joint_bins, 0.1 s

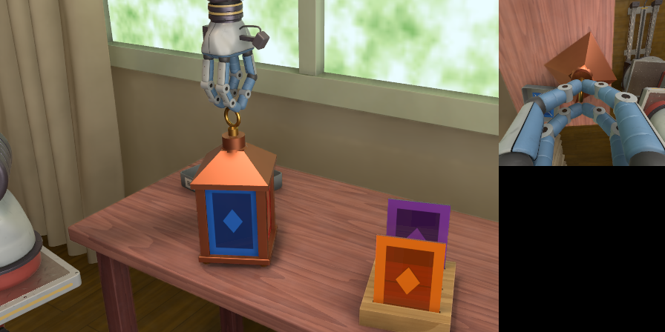R joints 29 7 106 0 67 146, 703 -221 309, 0 0 -100, -100 -9 0, 0, tips 19 -6 144, 18 6 145, -18 5 144, -18 -5 144. Torso joints 332. Base. Camera -28 -1025 658, 63 66 -40, 71 -70 -4

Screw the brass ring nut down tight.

127 128 128 127 128 86 21 128 128 128 128 128 128 128 128 128 128 128 128 128 128 128 128
